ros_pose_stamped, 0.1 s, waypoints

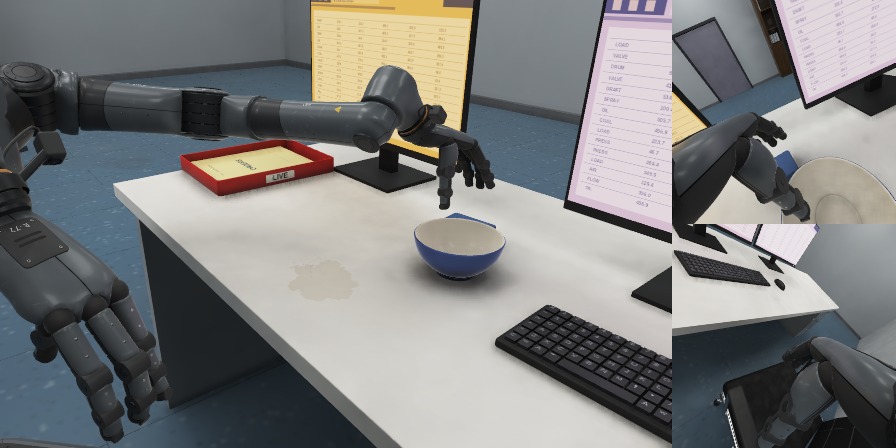R 480 -279 166, 0 0 -100, 94 -34 0, 96, tips 17 -13 122, 29 106 123, 6 107 125, -18 107 121. L 823 292 127, 28 -11 -95, -68 -72 -11, 91, tips 17 6 124, 29 -101 125, 6 -101 125, -17 -100 121. Camera 716 -587 447, -12 90 -41, 99 14 0
right_pose: {position: {x: 0.4797, y: -0.2790, z: 0.1663}, orientation: {x: -0.819, y: -0.574, z: 0.000, w: 0.001}}
right_gripper: {position: 0.0960}
right_thumb: {thumb_x: 0.0168, thumb_y: -0.0127, thumb_z: 0.1219}
right_index: {index_x: 0.0291, index_y: 0.1060, index_z: 0.1235}
right_middle: {middle_x: 0.0056, middle_y: 0.1070, middle_z: 0.1246}
right_ring: {ring_x: -0.0180, ring_y: 0.1068, ring_z: 0.1211}
left_pose: {position: {x: 0.8229, y: 0.2925, z: 0.1267}, orientation: {x: -0.916, y: 0.373, z: -0.150, w: 0.002}}
left_gripper: {position: 0.0908}
left_thumb: {thumb_x: 0.0167, thumb_y: 0.0062, thumb_z: 0.1239}
left_index: {index_x: 0.0285, index_y: -0.1008, index_z: 0.1249}
left_middle: {middle_x: 0.0056, middle_y: -0.1013, middle_z: 0.1247}
left_ring: {ring_x: -0.0173, ring_y: -0.0997, ring_z: 0.1209}

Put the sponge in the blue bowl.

right_pose: {position: {x: 0.4799, y: -0.2787, z: 0.1663}, orientation: {x: -0.818, y: -0.575, z: 0.003, w: -0.001}}
left_pose: {position: {x: 0.8307, y: 0.3289, z: 0.1230}, orientation: {x: -0.911, y: 0.386, z: -0.147, w: 0.008}}
left_gripper: {position: 0.0933}
left_thumb: {thumb_x: 0.0168, thumb_y: 0.0083, thumb_z: 0.1235}
left_index: {index_x: 0.0285, index_y: -0.1018, index_z: 0.1249}
left_middle: {middle_x: 0.0056, middle_y: -0.1014, middle_z: 0.1245}
left_ring: {ring_x: -0.0178, ring_y: -0.1020, ring_z: 0.1209}
